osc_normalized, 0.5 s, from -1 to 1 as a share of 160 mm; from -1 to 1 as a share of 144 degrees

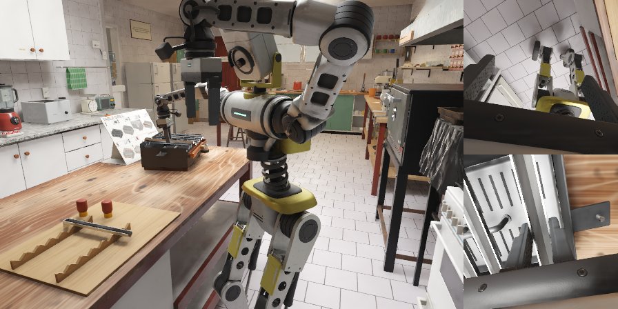R 121 -721 163, -10 8 -99, 59 81 0, 22. L 341 216 427, 0 0 -100, 0 -100 0, 110. Base. Camera 615 837 527, -47 -84 -27, -87 49 -1

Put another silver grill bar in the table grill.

[0.044, -0.032, -0.081, 0.000, 0.001, 0.000, 1.00, 0.000, 0.000, 0.000, 0.000, 0.000, 0.000, -1.00, 0.000, 0.000, 0.000]
